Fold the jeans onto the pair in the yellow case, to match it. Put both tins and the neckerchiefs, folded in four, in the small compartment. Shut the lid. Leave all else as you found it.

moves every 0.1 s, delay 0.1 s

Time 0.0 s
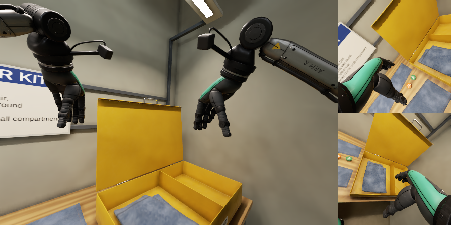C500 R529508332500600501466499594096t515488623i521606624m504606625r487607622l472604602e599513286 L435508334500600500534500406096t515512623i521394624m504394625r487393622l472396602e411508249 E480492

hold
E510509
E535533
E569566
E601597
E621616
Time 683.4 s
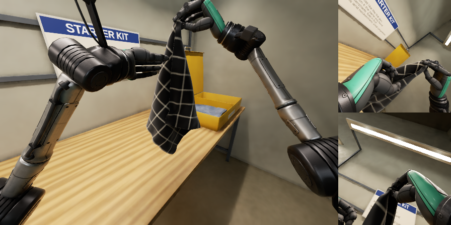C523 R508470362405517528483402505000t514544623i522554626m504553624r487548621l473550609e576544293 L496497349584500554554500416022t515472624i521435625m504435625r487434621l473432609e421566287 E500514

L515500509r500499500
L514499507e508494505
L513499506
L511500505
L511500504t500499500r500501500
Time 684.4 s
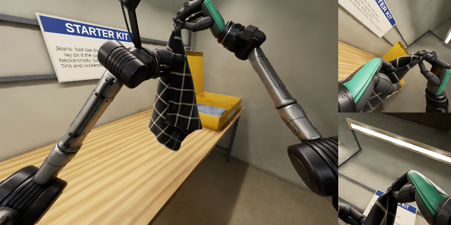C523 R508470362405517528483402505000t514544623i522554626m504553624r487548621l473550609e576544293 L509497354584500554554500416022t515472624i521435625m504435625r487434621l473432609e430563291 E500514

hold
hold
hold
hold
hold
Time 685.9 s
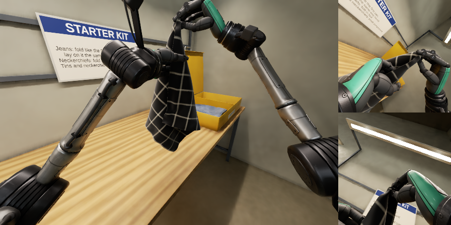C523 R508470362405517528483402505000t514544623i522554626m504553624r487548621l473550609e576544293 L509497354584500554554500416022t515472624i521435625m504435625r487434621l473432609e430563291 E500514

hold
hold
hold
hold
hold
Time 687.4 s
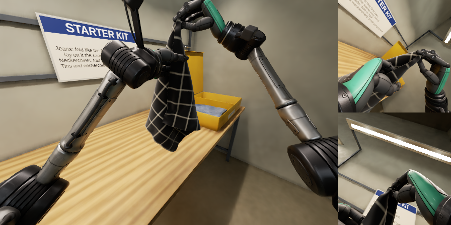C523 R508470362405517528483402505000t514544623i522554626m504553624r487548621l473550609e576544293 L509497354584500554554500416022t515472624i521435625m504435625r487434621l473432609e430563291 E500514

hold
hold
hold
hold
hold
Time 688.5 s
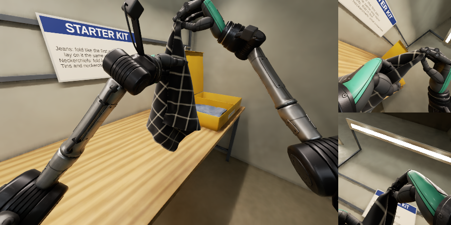C523 R508470362405517528483402505000t514544623i522554626m504553624r487548621l473550609e576544293 L509502354584500555555500416019t515470624i521436625m504435625r487437621l473436609e429567290 E500514

L499517500t501493498i500505499m500503499r500504500l500503500
L499517501t500499500i500501500m499500500r500501500l500501500
L499518501t500496499i500502499m500501500r500502500l500502500
L499517500t499503501i500499500m500499500r500499500l500499500
L499516500t500497500i500502500m500501500r500502500l500503500
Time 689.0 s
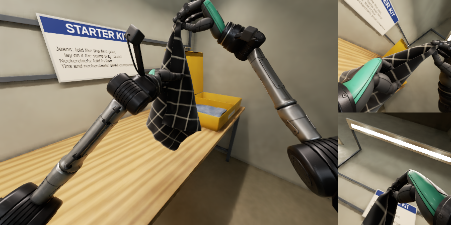C523 R508470363405517528483402505000t514544623i522554626m504553624r487548621l473550609e576544293 L509511355584500555555500416014t515466623i521439625m504436625r487440621l473438609e426573286 E500514

L499517500t501493498i500504499m500502499l500502500
L499517500t501489496i500506498m500503499r500502500e493508493
L499517500t500493498i500504499r500502500l500502500e492508493
L498517500t500499500i500501500m500501500
L498517500
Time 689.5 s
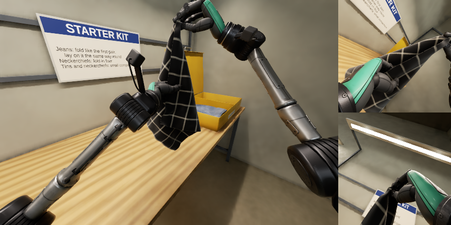C523 R508470363405517528483402505000t514544623i522554626m504553624r487548621l473550609e576544293 L508521355584499555555500416002t516458621i521444624m504439624r487442621l473441609e423578282 E500514

L499517500t500503502m500500501r500501500
L499517499t499504502i500499501l500501500
L499517499t499504501r500502500
L499518499i500499501l500501500
L499517499t500503500i500499500r500499500l500499500e494507493
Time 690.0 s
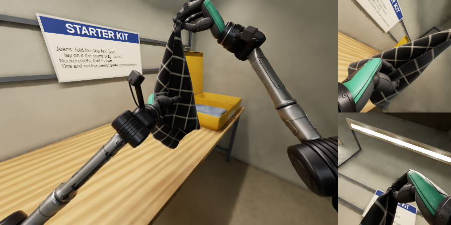C523 R508470363405517528483402505000t514544623i522554626m504553624r487548621l473550609e576544293 L507530355584500555555500416007t515463623i521442625m504439625r487444621l473442609e422584278 E500514

L499517499t500504501i500497500r500496500l500496500
L498516499t500504501i500496500m500499500r500494500l500494500
L498516499t500503501i500497501r500495500l500495500
L498516499
L498516499
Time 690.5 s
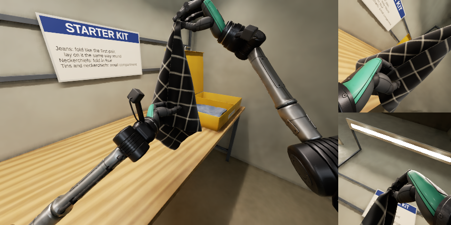C523 R508470362405517528483402505000t514544623i522554626m504553624r487548621l473550609e576544293 L506539355584500555555500416014t515468624i521438625m504438625r487438621l473436609e419588273 E500514

L498515499
L498515499
L498509499
hold
hold
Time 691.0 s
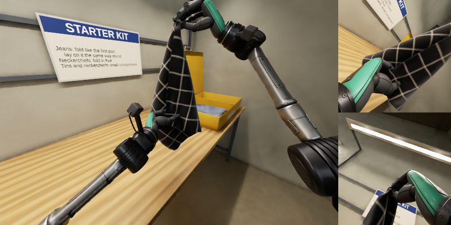C523 R508470362405517528483402505000t514544623i522554626m504553624r487548621l473550609e576544293 L505545354584499555555500416015t515468624i521438626m504438625r487438621l473436609e418591269 E500514

hold
hold
hold
hold
hold
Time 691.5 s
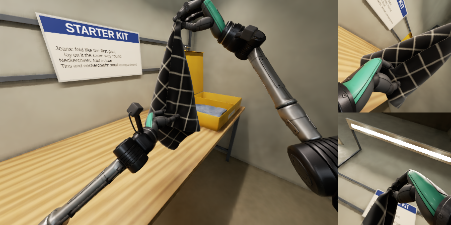C523 R508470362405517528483402505000t514544623i522554626m504553624r487548621l473550609e576544293 L505545354584500555555500416015t515468624i521438626m504438625r487438621l473436609e418591269 E500514

hold
hold
hold
hold
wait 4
L496503498e493498498
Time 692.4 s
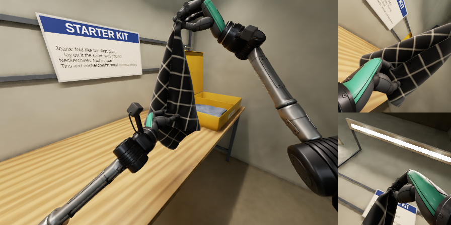C523 R508470362405517528483402505000t514544623i522554626m504553624r487548621l473550609e576544293 L505545354584500555555500416015t515468624i521438626m504438625r487438621l473436609e418591270 E500514

L492507497t500499500i500501500m500501501r500501500l500501500e489499494
L491508498e490501492
L492507498e493502492
L495505498m500501500
L497503499
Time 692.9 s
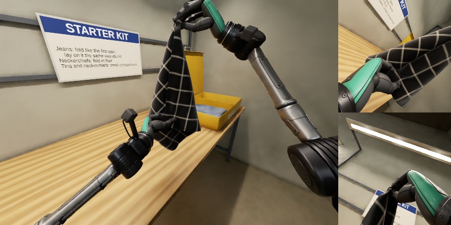C523 R508470362405517528483402505000t514544623i522554626m504553624r487548621l473550609e576544293 L502549353584500555555500416013t515467624i521439626m504439626r487439621l473437609e414592266 E500514

L498501500
hold
hold
Lt500498500i500503500m500503500r500502500l500503500
Lt500496499i500503499m500502499r500507500l500507500
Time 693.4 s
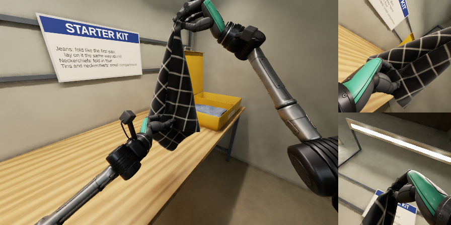C523 R508470362405517528483402505000t514544623i522554626m504553624r487548621l473550609e576544293 L501549353584499555555500416012t515467624i521440626m504440626r487439621l473437609e413592266 E500514

Lt501488496i500507497m500504498
Lt502481493i499510496m500505497r500506500l500505500
Lt502483494i499509497m500505498
hold
hold
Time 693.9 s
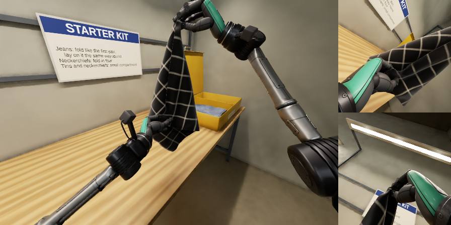C523 R508470362405517528483402505000t514544623i522554626m504553624r487548621l473550609e576544293 L501549353584500555555500416000t515457622i520444624m504446623r487447621l472445609e413592266 E500514

Lt502488495i500509497m500502500r500501500l500501500
Lt502487495
Li500510497r500501500l500502500
Lm501503499r500501500
Lt502487494i499511496r500502500l500502500
Lm500504499
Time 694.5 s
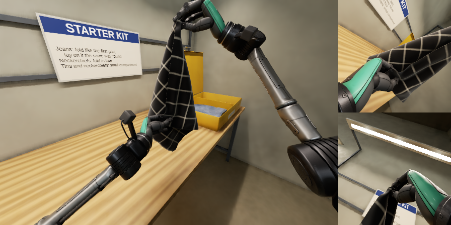C523 R508470362405517528483402505000t514544623i522554626m504553624r487548621l473550609e576544293 L501549353584499555555500416000t515456622i522444625m504446624r487449621l472447609e413592266 E500514

hold
hold
Lt503486494i499511496
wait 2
L499499500500500501500l500501500
R500500496499503499500 L495497501502501504500
R500502492497506498500 L490494502504501507500
R500502488497508498500 L486493503504501509500
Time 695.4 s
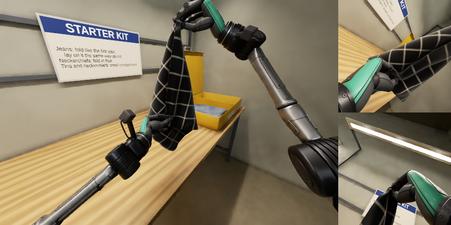C523 R508470362407519530483402507000t514545623i522554626m504553624r487548621l473550609e579545292 L500548354584502554554504416000t515456622i522444625m504447624r487450621l472448609e410590266 E500514

R500502487497508498500e527502489 L485492504504501509500
R501502486497509498500e531497486 L483492505505502510500
R502502485496510498500e534490483 L481493506506502511500
R501501483496510498500e536482479 L479493507506501512500
R501501482496510497500 L478493507506501512500
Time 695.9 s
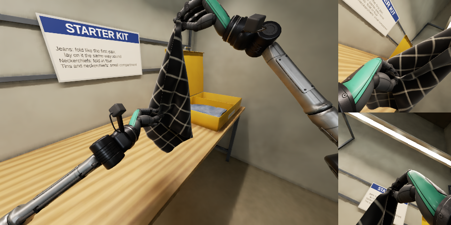C523 R509472355414524544481403517000t514545623i522554626m504553624r487548621l473550609e596542284 L491545357584513552549521416000t515456622i522444625m504447624r487450621l472449609e399580265 E500514

R502502482496510497500 L479493507506502511500
R503502483496510498500e529466470 L480492507506502511500
R503503484497508498500e519479478 L481492507505501510500
R502505485497507498500 L482492507505501509500
R502507487496508498500 L483492507505501509500
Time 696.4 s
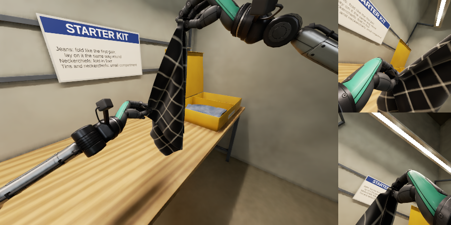C523 R510474347424531557481405526000t514545623i522554626m504553624r487548621l473550609e609529272 L480542360582524552541540418000t515456622i522444625m504447624r487450621l472449609e390570263 E500514

R502506487496508499500 L483490507505501509500
R502507486497508499500 L484490506504501509500
R502509486497508498500 L485490506504501509500
R502510487497508498500 L486490506505501509500
R501510487497508498500 L485489506505501509500i498512496
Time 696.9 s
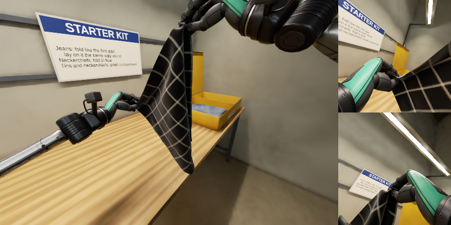C523 R512479340434536565483408534000t514545623i522554626m504553624r487548621l473550609e611533270 L471537364578533553531553421000t515455622i522444625m504447624r487450621l472449609e386560261 E500514

R499512487496508498500 L485488506505501510500
R498514487496509498500 L484487506505501510500r500501500
R498516486496510497500 L485487505505501511500m501503498
R498518486496510497500e501495498 L484486505505501511500
R497519486496510497500 L485484504506502511500m501503499
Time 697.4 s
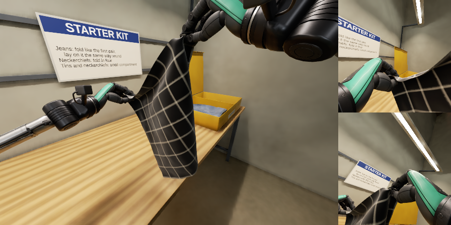C523 R512487333447543573486411543000t514545622i522554626m504553624r487548621l473550609e612533269 L463531367572542555518565426000t514456622i520445626m504448624r487451621l472449609e382550259 E500514

R496519486496510498500 L485484504506502511500
R495519487496510498500 L486486504506501511500e497475496
R494519489496509497500 L487487503506501511500t503485494
R494519490496509497500 L488488502505501511500
R494517490496510497500 L488488502505501511500
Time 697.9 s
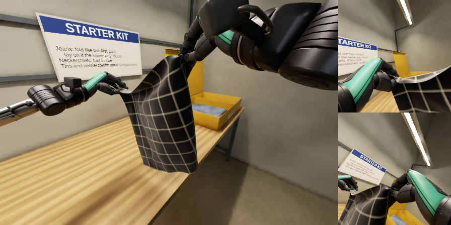C523 R510498327462550578491414551000t514545622i522554626m504553624r487548621l473550609e608531273 L455524370564550558502575434000t514456622i520445626m504448624r487451621l472449609e381537256 E500514

R493517490496510498500 L489489501506501511500m500504498
R492517491496510498500 L488489501506501511500i500513495l500501500
R492517492495510497500e480488514 L489491500506502511500r500501500
R491516492496510497500e480481511 L491491499506502511500
R491516492496510497500e478482511 L492492499505502512500
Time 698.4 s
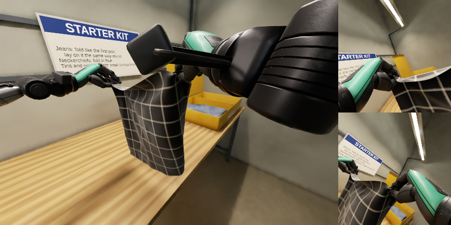C523 R507508322479557579498419558000t514545622i522554626m504553624r487548621l473550609e598525280 L449519370555556562485580442000t515455622i522444626m504448624r487451621l472449609e380533255 E500514

R492515492496510498500 L492491499505501511500
R495510495497506498500 L496495499504501507500
R498503499499502499500
hold
hold
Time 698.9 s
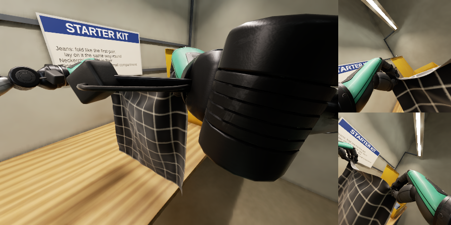C523 R505513320490561579503421561000t514545622i522554626m504553624r487548621l473550609e592522283 L446516370549558565473581448000t515455622i522445626m504448624r487452621l472449609e380534255 E500514

hold
hold
hold
hold
E500510
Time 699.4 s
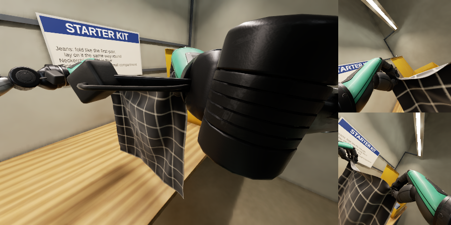C523 R505513320489561579503421562000t514545622i522554626m504553624r487548621l473550609e592522283 L446516370549558565474581448000t515455622i522445626m504448624r487452621l472449609e380534255 E500514

E500529
E500547
E500548
hold
hold
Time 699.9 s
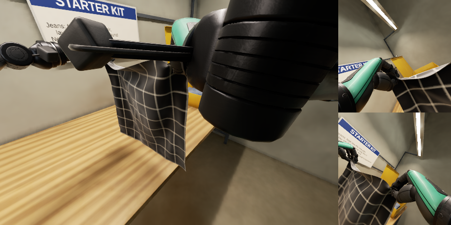C533 R505509321489561579503421562000t514545622i522554626m504553624r487548621l473550609e592518284 L446512371549558565474581448000t515455622i522445626m504448624r487452621l472449609e380530256 E500524

hold
hold
hold
hold
hold
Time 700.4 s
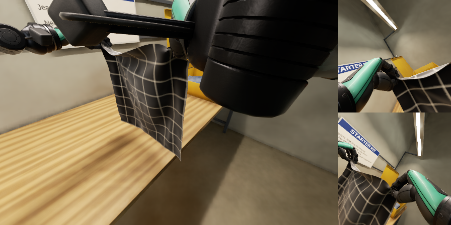C535 R505509321489561579503421562000t514545622i522554626m504553624r487548621l473550609e592517284 L446512371549558565474581448000t515455622i522445626m504448624r487452621l472449609e380529256 E500526

hold
hold
hold
hold
hold
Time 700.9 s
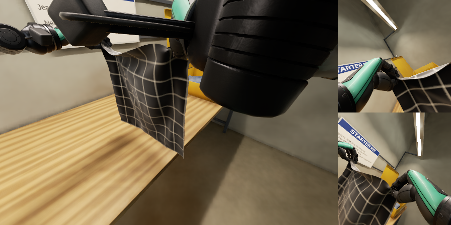C535 R505509321489561579503421562000t514545622i522554626m504553624r487548621l473550609e592517284 L446512371549558565474581448000t515455622i522445626m504448624r487452621l472449609e380529256 E500526

R500508500499501500500 L499508500
R500517500498501500500 L499517500499499501500
R499520500498500500500 L499521500
R500519500498500500500 L500519501499499500500
R501518500497500500500 L500518501499498500500
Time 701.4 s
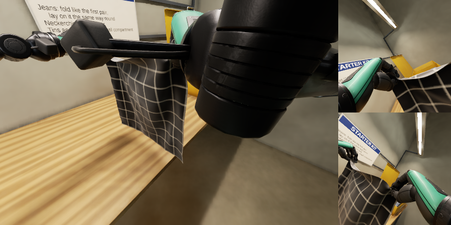C535 R505516322490563577503423563000t514545622i522555626m504553624r487548621l473550609e592520285 L446519371547559565473580446000t515455622i522445626m504448624r487452621l472449609e380531255 E500526

R501517500497500500500e504505500 L500517501499498501500
R501517500498500500500 L500517501499499501500
R501517500498500500500i498486494 L500517502499499500500
R503516503497500500500 L501517505498499501500e501496502
R505516506497501500500 L504515507498498501500e502492505
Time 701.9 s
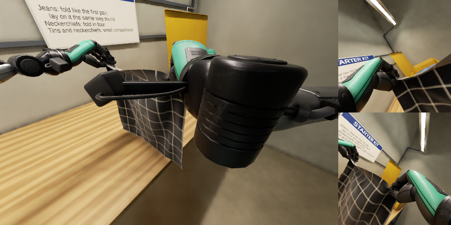C535 R505525322490566574503426567000t514545622i521555626m504553624r487548621l473550609e593524286 L446529373545561565475579444000t515455622i522445626m504448624r487452621l472449609e379531255 E500526

R507515508498501500500 L507513510498498501500e505493509
R509514510498501500500 L509513511498498501500e506498510
R509512511497501500500 L509512512498498501500e506502511
R509510510497501501500 L508511511498498501500
R509509510498501501500 L508510511
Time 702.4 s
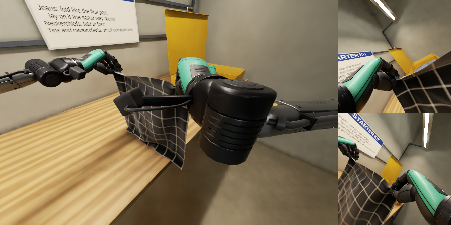C535 R509533327491570571504429570000t514546622i521555626m504553624r487548621l473550609e598529283 L450536378542564564475576440000t515455622i522444626m504448624r487452621l472449609e382531261 E500526

R509509510498501500500 L509510511499498500500
R509509511498501500500 L509508511
R510509511498500500500 L509508511499499501500
R510509511498500500500 L509508511499499501500
R510509511498501500500 L510509511
